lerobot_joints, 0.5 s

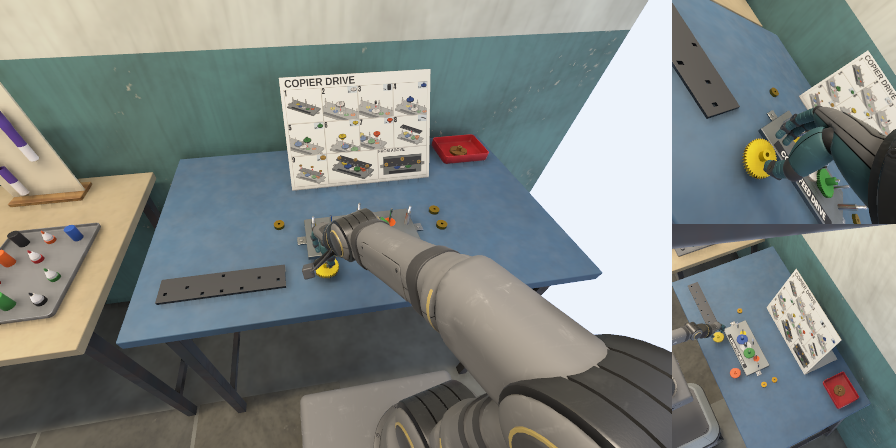R joints -10 -16 6 137 -2 19 3, 402 107 69, 6 -1 -100, 97 25 5, 33, tips 13 16 104, 21 61 105, 5 62 105. Torso joints 441. Base. Head -9 47. Camera 18 146 573, 68 -11 -73, -16 -99 0
{"j1.pos": -9.9, "j2.pos": -16.5, "j3.pos": 6.0, "j4.pos": 137.4, "j5.pos": -2.0, "j6.pos": 19.0, "j7.pos": 2.9, "grip.pos": 40, "thumb_x.pos": 12.6, "thumb_y.pos": 16.4, "thumb_z.pos": 104.0, "index_x.pos": 20.5, "index_y.pos": 61.4, "index_z.pos": 105.1, "middle_x.pos": 5.1, "middle_y.pos": 61.7, "middle_z.pos": 105.0, "t1.pos": 440.9, "forward.pos": 0.0, "left.pos": 0.0, "turn_left.pos": 0.0, "pan.pos": -9.2, "tilt.pos": 46.6}

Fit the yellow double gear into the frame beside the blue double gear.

{"j1.pos": -9.5, "j2.pos": -13.5, "j3.pos": 6.3, "j4.pos": 139.4, "j5.pos": -2.3, "j6.pos": 14.5, "j7.pos": 3.2, "grip.pos": 29, "thumb_x.pos": 12.6, "thumb_y.pos": 20.3, "thumb_z.pos": 104.0, "index_x.pos": 19.5, "index_y.pos": 56.4, "index_z.pos": 105.1, "middle_x.pos": 5.1, "middle_y.pos": 55.8, "middle_z.pos": 105.0, "t1.pos": 440.9, "forward.pos": -0.1, "left.pos": 0.1, "turn_left.pos": 0.0, "pan.pos": -9.2, "tilt.pos": 46.6}
